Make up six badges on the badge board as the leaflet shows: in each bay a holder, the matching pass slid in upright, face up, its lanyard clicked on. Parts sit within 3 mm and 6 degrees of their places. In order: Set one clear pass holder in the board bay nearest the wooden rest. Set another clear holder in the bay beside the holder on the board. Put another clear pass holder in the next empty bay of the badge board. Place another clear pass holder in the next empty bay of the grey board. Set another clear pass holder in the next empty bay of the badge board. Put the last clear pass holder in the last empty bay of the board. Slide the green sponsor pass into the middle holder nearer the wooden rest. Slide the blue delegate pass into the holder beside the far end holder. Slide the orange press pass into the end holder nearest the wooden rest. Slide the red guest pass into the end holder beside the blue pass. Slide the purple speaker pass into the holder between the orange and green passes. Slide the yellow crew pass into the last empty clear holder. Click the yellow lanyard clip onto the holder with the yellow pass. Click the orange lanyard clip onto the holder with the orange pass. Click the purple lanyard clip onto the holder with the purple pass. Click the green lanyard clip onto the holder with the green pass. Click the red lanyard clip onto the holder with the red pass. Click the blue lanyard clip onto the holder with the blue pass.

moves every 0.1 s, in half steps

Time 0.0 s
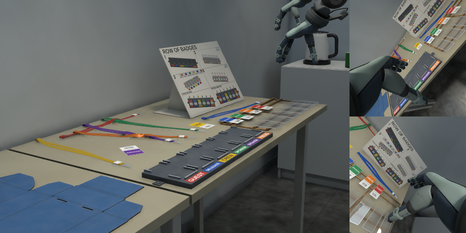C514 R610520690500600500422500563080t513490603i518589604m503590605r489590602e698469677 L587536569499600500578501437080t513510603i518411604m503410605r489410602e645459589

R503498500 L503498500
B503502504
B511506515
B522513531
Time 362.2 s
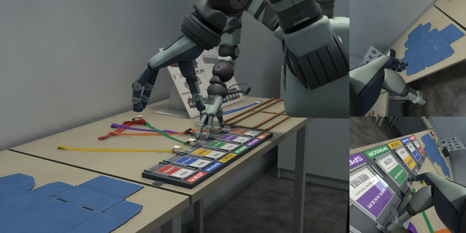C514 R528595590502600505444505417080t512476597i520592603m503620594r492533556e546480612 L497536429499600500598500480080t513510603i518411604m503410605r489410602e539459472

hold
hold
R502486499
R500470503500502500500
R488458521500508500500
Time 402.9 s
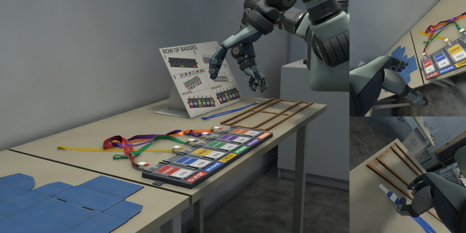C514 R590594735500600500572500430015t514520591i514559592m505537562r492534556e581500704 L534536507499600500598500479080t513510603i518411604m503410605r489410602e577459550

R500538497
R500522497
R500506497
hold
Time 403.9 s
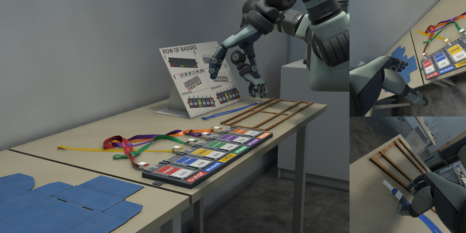C514 R590599735500600500572500430015t514520591i514559592m505537562r492534556e580504705 L534536508499600500598500479080t513510603i518411604m503410605r489410602e577459550

hold
hold
R503512500501494502500
R503524500500490503500e484532495
R503524500500492500500
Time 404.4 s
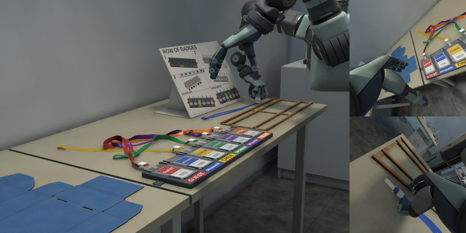C514 R590602735499600500574501433015t514520591i514559592m505537562r492534556e578506704 L534536507499600500598500479080t513510603i518411604m503410605r489410602e577459550

R503520500
R502514499
R502508499
hold
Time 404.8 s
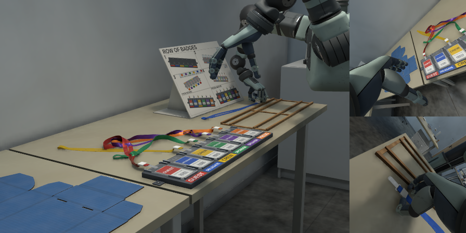C514 R590604735500600500575500434015t514520591i514559591m505537562r492534556e577509704 L534536507499600500598500479080t513510603i518411604m503410605r489410602e577459550

hold
hold
Rt500503500i500498501
Rt500505500i500496501
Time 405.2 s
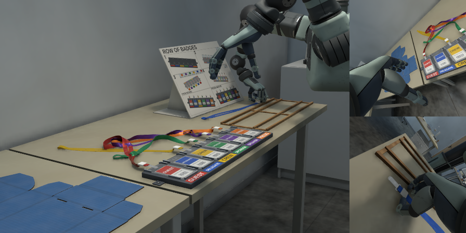C514 R590604735501600500575499434013t514521591i514558591m505537562r492534556e577510704 L534536507500600500598500479080t513510603i518411604m503410605r489410602e577459550

hold
Ri500496501
Ri500495500
Rt500501500
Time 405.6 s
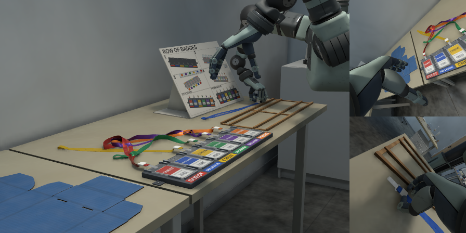C514 R590604734501600500575499434008t514525591i514556592m505537562r492534556e577509704 L534536507499600500598500479080t513510603i518411604m503410605r489410602e577459550

Rt500502500i501495500
Rt500502500i501495500
Rt500502500i501495500
R500508503t500502500i501494500
Rt500502500
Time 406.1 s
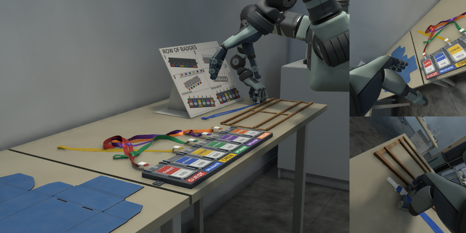C514 R590604734501600500575499434006t514527591i515555593m505537562r492534556e577509704 L534536507499600500598500479080t513510603i518411604m503410605r489410602e577459550

Ri501494499
Ri501493499
Rt500501500
Rt500502500
Rt500502500i501493499
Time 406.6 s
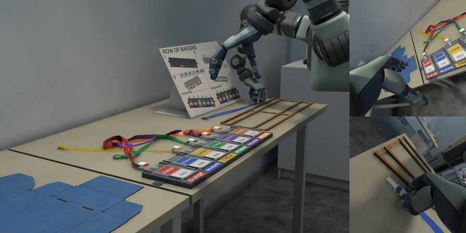C514 R590604734501600500575499434001t515530590i515551592m505537562r492534556e577509704 L534536507500600500598500479080t513510603i518411604m503410605r489410602e577459550

Rt500503500i500496500
Rt500502500i500499499
Rt500502500
Rt500503500
hold
Rt500503501i500499500
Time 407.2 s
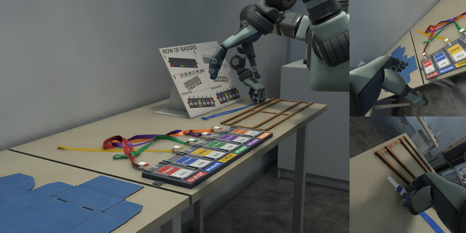C514 R590604735500600500575500434000t514533590i515552592m505537562r492534556e577509704 L534536507500600500598500479080t513510603i518411604m503410605r489410602e577459550

hold
Rt500502501
Rt500503501
hold
Rt500499500i500498499
Rt501501498i501495497m500500498r500500498
Rt501503497i501493496m500500497
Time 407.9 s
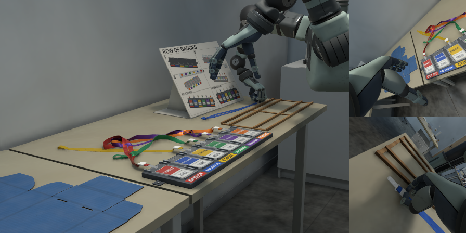C514 R590604735500600500575500434000t515536589i515551591m505537561r492534555e577509704 L534536507499600500598500479080t513510603i518411604m503410605r489410602e577459550

Rr500500497
Ri501495498m500500497
Rm500500497r500500498
Rr500500498
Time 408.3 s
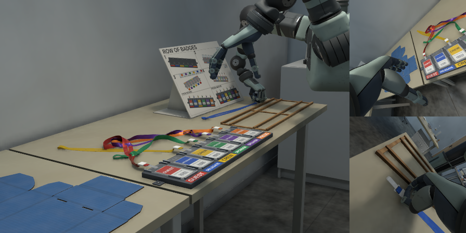C514 R590605735500600500575500434000t515538587i516548590m505537558r492534552e577510704 L534536507499600500598500479080t513510603i518411604m503410605r489410602e577459550

Rm500500497r500500498
Rt500502500i500496499r500500498
R500496500t500500501i500497499
R500490500t500493503i500503500m500500502r500500501
R503484500t499485503i499510501m500500504r500500504
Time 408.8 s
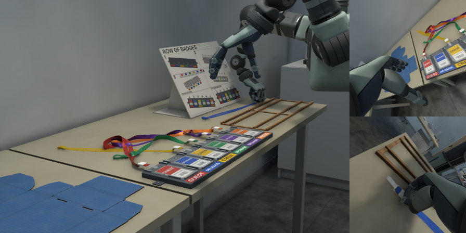C514 R590604735500600500575500434000t515537588i516547590m505537555r492534550e577509704 L534536508500600500598500479080t513510603i518411604m503410605r489410602e577459550

R504480499t499484502i498512502r500500505
R503480498t499488501m500500505
R500484497m500500504
R502490499i500501500
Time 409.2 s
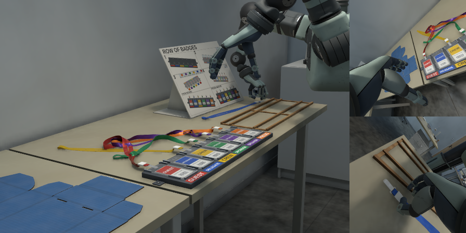C514 R590600735500600500575500434014t514521591i514559592m505537561r492534555e577506703 L534536507499600500598500479080t513510603i518411604m503410605r489410602e577459550

hold
Rt500499500
hold
hold
R495508506498508501500
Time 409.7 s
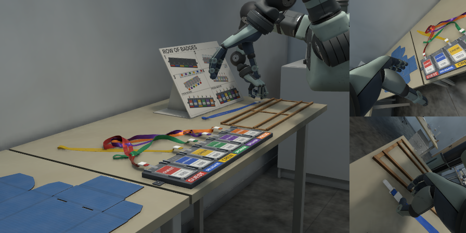C514 R590600735500600500575500434015t514520591i514559592m505537562r492534555e577506703 L534536507499600500598500479080t513510603i518411604m503410605r489410602e577459550

R492516513498516501500
R494520512
R500518503500504500500
R500514497
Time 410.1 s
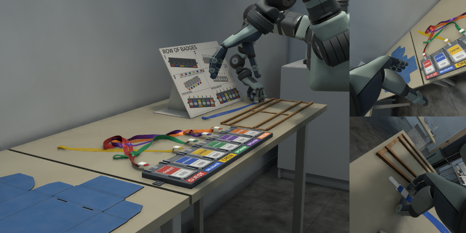C514 R589604737500600499570500429015t514520591i514559592m505537562r492534555e581509708 L534536508499600500598500479080t513510603i518411604m503410605r489410602e577459550

R500508497
hold
hold
hold
Rt500504500i500496500
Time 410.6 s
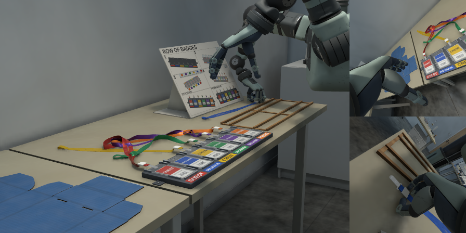C514 R589605737500600500570500429015t514520591i514559592m505537562r492534555e581510709 L534536508499600500598500479080t513510603i518411604m503410605r489410602e577459550

Rt501505500i501495500
Ri501495500
Ri501495500
Rt500502500i500495500
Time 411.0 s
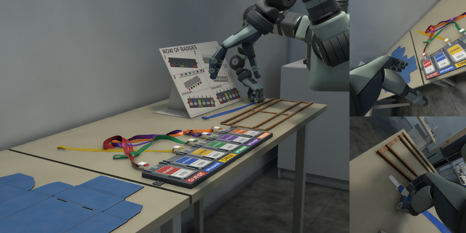C514 R589605737500600500570500429008t515524591i515553592m505537562r492534555e581510709 L534536508500600500598500479080t513510603i518411604m503410605r489410602e577459550

Rt500498500i500499500
Rt500500499i500498499m500500499
Rt500503498i501496498m500500497r500500498
Rt500505497i501495497
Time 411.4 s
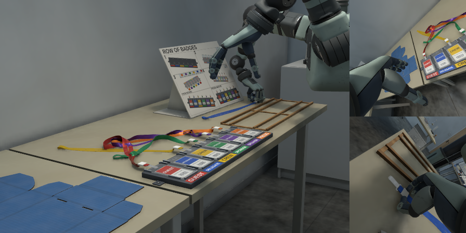C514 R589605737500600500570500429007t515524590i515552591m505537561r492534554e581510709 L534536508500600500598500479080t513510603i518411604m503410605r489410602e577459550

Rm500500497r500500497
Rt501506498i501494498m500500497
Rr500500498
Rm500500497r500500498
Rr500500498
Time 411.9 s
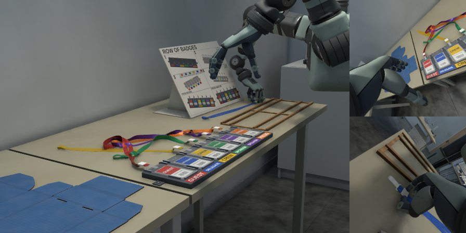C514 R589605737500600500570500429007t515524590i515552592m505537556r492534551e581510709 L534536507499600500598500479080t513510603i518411604m503410605r489410602e577459550

hold
R502496499m500500498r500500498
R502488499
R500478493500504500500
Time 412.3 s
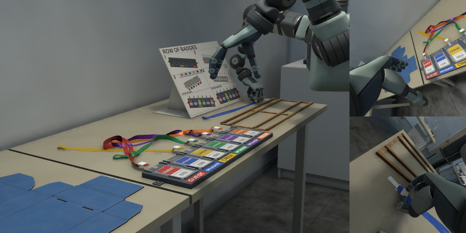C514 R589604737500600500570500428007t515524591i515552592m505537554r492534549e581509708 L534536508500600500598500479080t513510603i518411604m503410605r489410602e577459550

R495468484500514500500m500501498r500501498
R491458472500524500500
R487448462500530500500
R482444456500534500500
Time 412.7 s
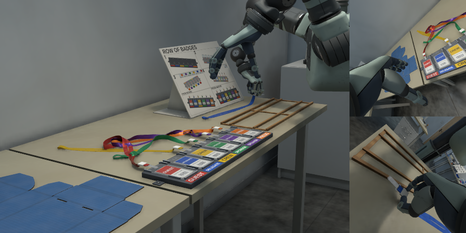C514 R586594730500600500556500417008t515524591i515552592m505538553r492535547e584500707 L534536508499600500598500479080t513510603i518411604m503410605r489410602e577459550

R478446454500536500500i501494497r499501500
R473450450500536500500
R468456449499536498500
R463462450499536498500
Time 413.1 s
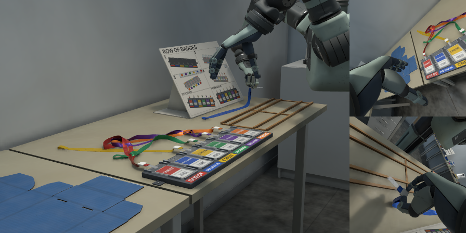C514 R580584720500600500532500405008t515524591i515552592m505538553r491536547e589488705 L534536507500600500598500479080t513510603i518411604m503410605r489410602e577459550

R458466449500536500500
R454468447500536500500
R455470446500536500500
R455470446500536500500
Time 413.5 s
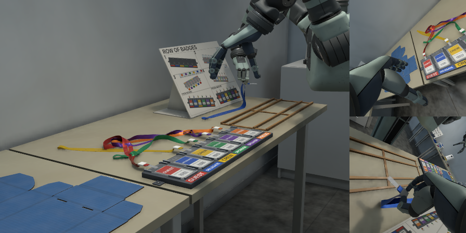C514 R570578709501600500506500400008t515524591i515552592m505538553r491536547e594480702 L534536508500600500598500479080t513510603i518411604m503410605r489410602e577459550

R454470447500536500500
R448470444500536500500
R444472442500536500500e516476485
R438472436500534500500
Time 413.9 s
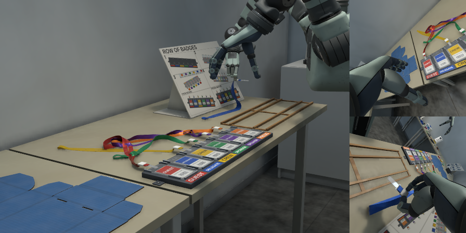C514 R559572697501600500479500402008t515524591i515552592m505538553r491536547e598474698 L534536507500600500598500479080t513510603i518411604m503410605r489410602e577459550

R433472433498532501500
R426476430500530500500
R423482433501526502500
R421486434501522502500
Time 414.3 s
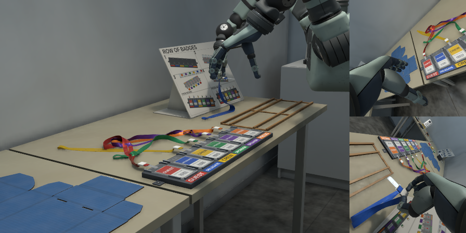C514 R542568683501600500460501408008t515524591i515552592m505538553r491536547e596471693 L534536507500600500598500479080t513510603i518411604m503410605r489410602e577459550

R421486434498520501500
R421486434498518501500
R420488435501518502500
R429490441501516502500
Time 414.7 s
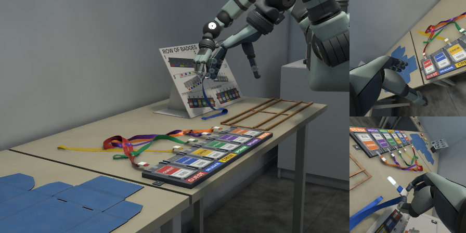C514 R525565669501600500448501415008t515524591i515552592m505538553r491536547e589473686 L534536507500600500598500479080t513510603i518411604m503410605r489410602e577459550

R445492453500512500500
R466494471498508501500
R489496488
hold
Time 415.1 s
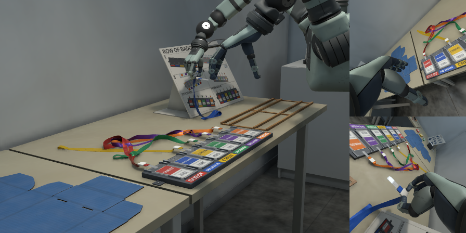C514 R519564663501600499444500417008t515524591i515552592m505538553r491536547e585474683 L534536507500600500598500479080t513510603i518411604m503410605r489410602e577459550

R504498502
hold
hold
B501506500
B503516500
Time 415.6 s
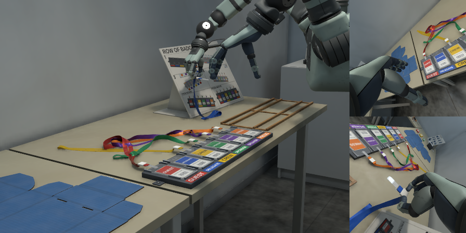C514 R519564663501600499444500417008t515524591i515552592m505538553r491536547e585474682 L534536507499600499598500479080t513510603i518411604m503410605r489410602e576459550

B506527500
B508537500
B510546500
B511554500
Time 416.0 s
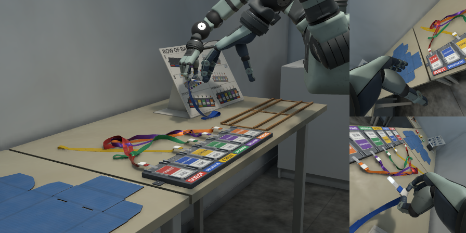C514 R512564649501600499444500417008t515524591i515552592m505538553r491536547e579474668 L528536493500600499598500479080t513510603i518411604m503410605r489410602e570459536

B512559500
B513561500
B514563500
B513561500
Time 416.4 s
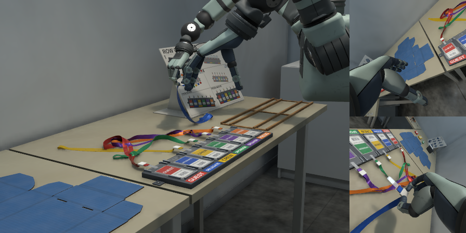C514 R502564625501600499444500417008t515524591i515552592m505538553r491536547e568474645 L517536469499600500598500479080t513510603i518411604m503410605r489410602e560459512

B512558500
B511552501
B510545501
B507536500
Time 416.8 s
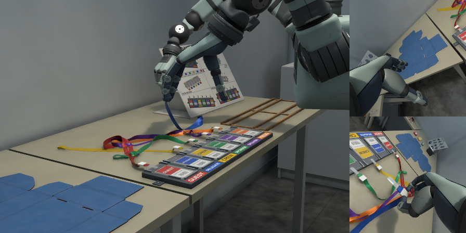C514 R492564603501600500444500417008t515524591i515552592m505538553r491536547e558474624 L508537447500600500598500479080t513510603i518411604m503410605r489410602e550459491

R504500505500500500500 B505526500
B503514500
hold
hold
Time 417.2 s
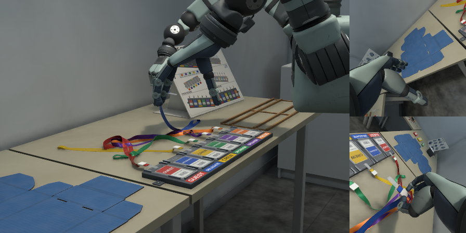C514 R489564597501600500444500417008t515524591i515552592m505538553r491536547e556474617 L505537441500600500598500479080t513510603i518411604m503410605r489410602e548459485

hold
R502498499
hold
hold
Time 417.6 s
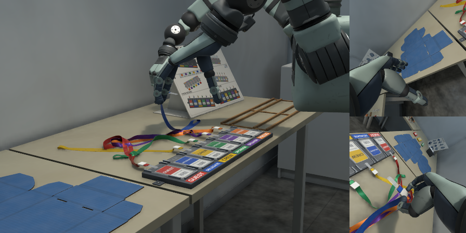C514 R489564598501600500444500417008t515524591i515552592m505538553r491536547e556474617 L505536442500600500598500479080t513510603i518411604m503410605r489410602e547459485

hold
hold
hold
R479498485
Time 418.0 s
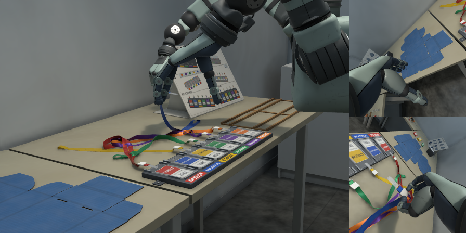C514 R489564598501600500444500417008t515524591i515552592m505538553r491536547e556474617 L505536442500600500598500479080t513510603i518411604m503410605r489410602e547459485

R452496466
R429498451
R416498443
R412498438
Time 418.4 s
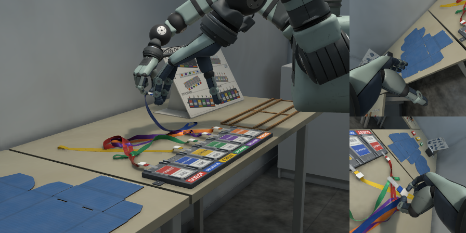C514 R475564588501600500444500417008t515524591i515552592m505538553r491536547e547481612 L505536441500600500598500479080t513510603i518411604m503410605r489410602e547459485

R412500438
R415516436
R422536438
R436558443
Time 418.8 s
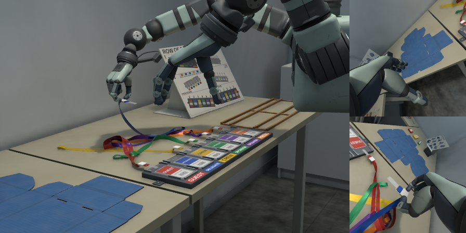C514 R457567574502600500444501417008t515524591i515552592m505538553r491536547e536498605 L505536441499600500598500479080t513510603i518411604m503410605r489410602e547459485

R452574448
R486582451
R522580452
R559562462
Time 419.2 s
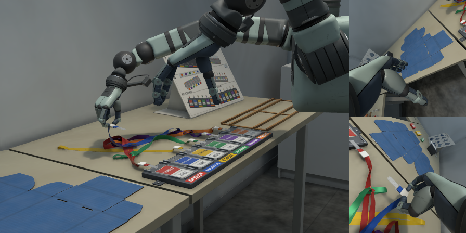C514 R453584563502600499444500417008t515524591i515552592m505538553r491536547e530513597 L505537441500600500598500479080t513510603i518411604m503410605r489410602e548459485

R583546471
R589534476
R585530477
R575524480
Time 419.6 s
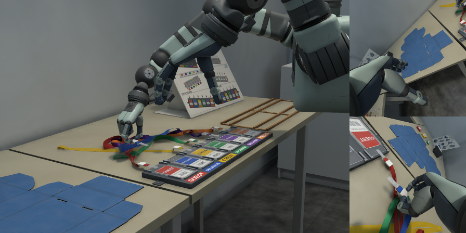C514 R470593557501600499444500417008t515524591i515552592m505538553r491536547e533501594 L505536441499600500598500479080t513510603i518411604m503410605r489410602e547459485

R563518481
R556514481
R554514482
R545512484
